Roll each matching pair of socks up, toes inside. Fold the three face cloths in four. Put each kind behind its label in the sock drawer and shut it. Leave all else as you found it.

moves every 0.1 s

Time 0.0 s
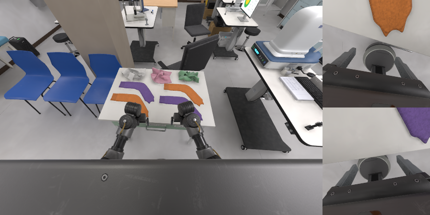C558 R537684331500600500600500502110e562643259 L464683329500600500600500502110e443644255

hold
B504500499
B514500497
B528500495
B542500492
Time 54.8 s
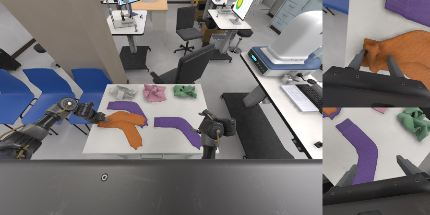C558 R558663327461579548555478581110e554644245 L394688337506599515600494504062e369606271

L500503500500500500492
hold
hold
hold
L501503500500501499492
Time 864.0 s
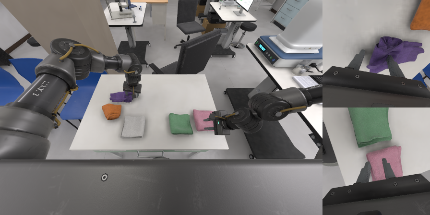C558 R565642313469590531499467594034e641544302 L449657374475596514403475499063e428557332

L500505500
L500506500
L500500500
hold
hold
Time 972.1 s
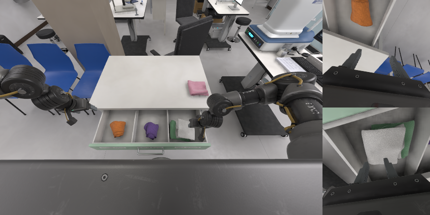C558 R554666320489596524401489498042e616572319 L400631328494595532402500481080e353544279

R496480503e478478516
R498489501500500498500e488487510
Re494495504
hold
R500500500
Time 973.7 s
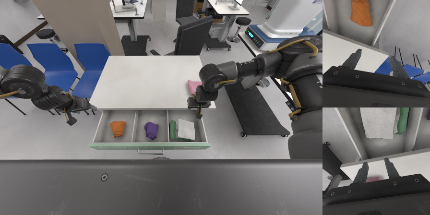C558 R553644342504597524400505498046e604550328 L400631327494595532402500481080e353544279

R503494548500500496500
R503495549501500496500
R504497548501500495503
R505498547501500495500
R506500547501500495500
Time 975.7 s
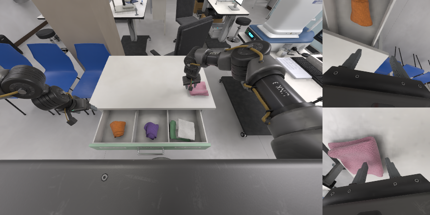C558 R557653393520595525402522496049e577558334 L400632327494595532402500481080e353544279

hold
R500503500
hold
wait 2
R501502500
R500504500
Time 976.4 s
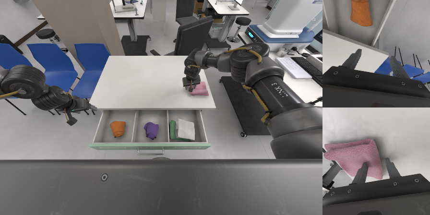C558 R558655393519595525402521495049e578560334 L400632328494595532402500481080e353544279

R500505500
R500505500
R500505500
R500500500
hold
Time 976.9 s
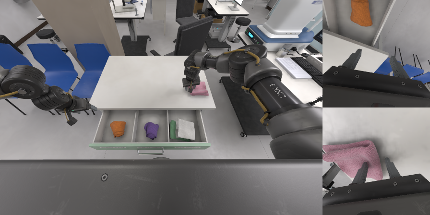C558 R558657393519595525402521495049e577561334 L400632328494594532402501481080e353544279

hold
hold
hold
hold
hold
hold
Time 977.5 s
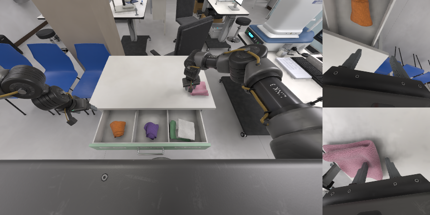C558 R558657393519595525402521495049e577561334 L400632328494595532402500481080e353544279

R501502500500500500495
R502502500501500499500
R503502501501500498489
R505502501500500496500
R504501500500500495494
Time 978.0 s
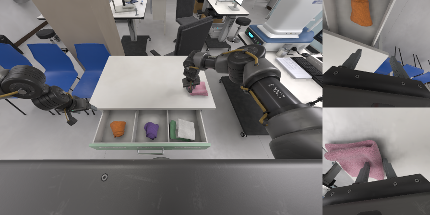C558 R559657393523594526403525495033e576561334 L400632328494595532402500481080e353544279

R505501500500500494500
R504501500500500495494
R505501500
R504501500500500499493
R505501501
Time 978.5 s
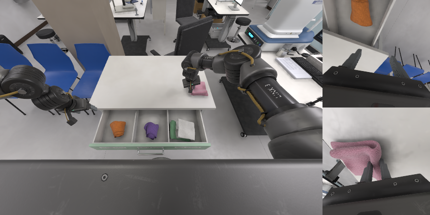C558 R561657393528592526405531495021e573561334 L400632328494595532402501481080e354544279

R504501501500500500490
R505501501500500500490
R505500500500500500493
R505501500500500500493
R503502500500500500494
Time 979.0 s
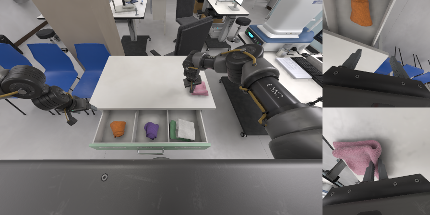C558 R562656393529592526405531495011e575561334 L400632328494595532402501481080e354544279

R502502500500500500494
R501502500500500500494
hold
R501503501
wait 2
R501495500
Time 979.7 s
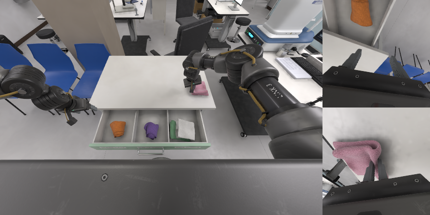C558 R563656394529592526405531495011e575561335 L400632328494595532402501481080e354544279

R503488500499500501500
R504477500
R504469499
R502463497
R501462495
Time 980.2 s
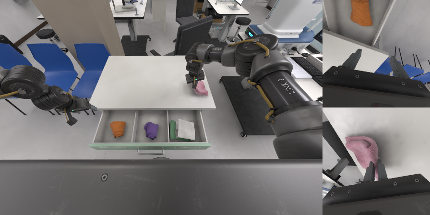C558 R564644393528592526405530495010e579552334 L400631327494595532402500481080e353544279

R500463494
R500466492
R499471487e507472497
R498475482e507472496
R495479475e507472495
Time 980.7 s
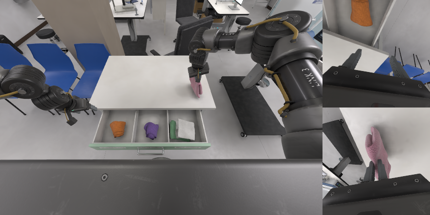C558 R563628387528592526405530495010e584539333 L400631327494595532402500481080e353544279

R493483468e506474495
R493489465e504476495
R494494465499501499500e500477495
R496498464e499483496
R497500465500501498500e500488497
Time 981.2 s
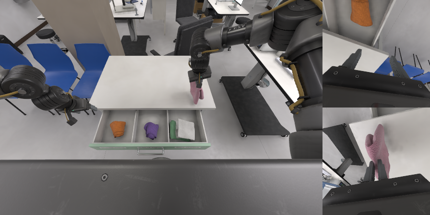C558 R560623371529592526405531495010e586527331 L400632328494595532402500481080e353544279

R499501464500501498500e497487497
R500501464500501498500e491488498
R499502462499501498500e492491499
R499502463499501498500e491495500
R499502464499502498500e485490499
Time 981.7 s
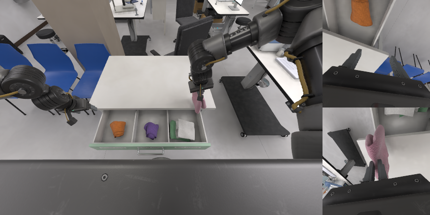C558 R560624353532591525406534497010e584523330 L400632328494595532402500481080e353544279

R499503465500502498500e481489499
R498503465500501498500
R498505465
R497509465
R496514466
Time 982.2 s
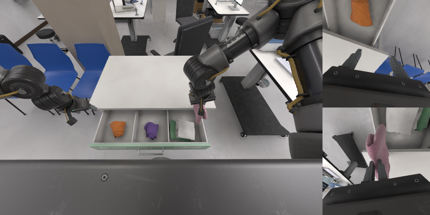C558 R560626337535590525407536498010e576521330 L400632328494595532402501481080e354544279

R496519470
R497522475
R498526481499501499500
R498529487e482528506
R499528492
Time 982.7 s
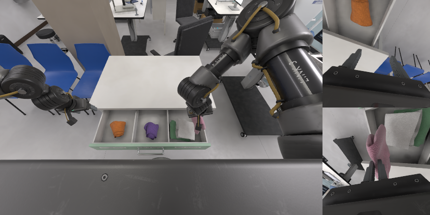C558 R558638324535590524407537499010e566533333 L400632328494595532402500481080e354544279

R500522496
R500512498
hold
R500500500
hold
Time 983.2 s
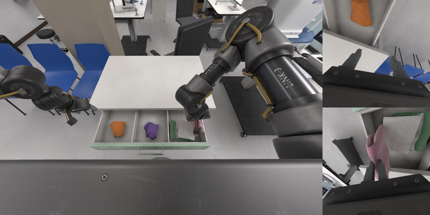C558 R558644323535590524407537498010e564539334 L400632328494595532402500481080e353545279

hold
hold
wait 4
R500504499501500499500
R500508499
R497510498
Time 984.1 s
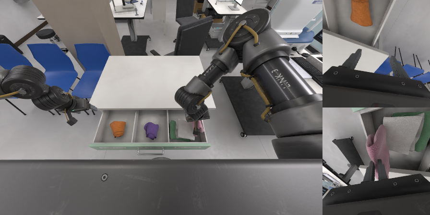C558 R558646323536590525407538499010e563541334 L400632328494595532402500481080e353545279

R493510499501500500500
R488509499
R483507499
R482507499
R484508499
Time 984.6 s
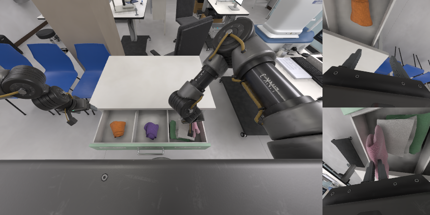C558 R552650322536590525407538499010e557545334 L400632328494595532402500481080e353545279

R488508499
R492507499
R496504499
hold
hold
